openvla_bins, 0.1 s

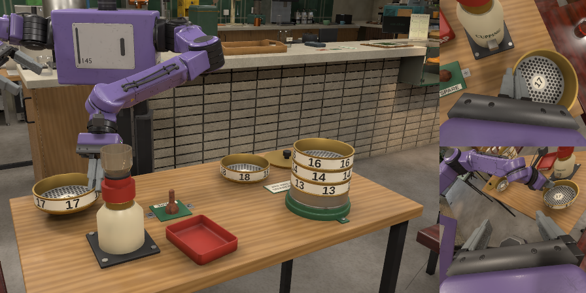R -493 -174 1076, 84 52 17, -22 61 -76, 94. L -284 92 968, -2 96 -29, -100 -2 1, 6. Base. Camera 491, 2 -94 -34

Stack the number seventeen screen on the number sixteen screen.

128 128 128 128 128 128 255 131 125 129 128 127 128 1 128 128 128
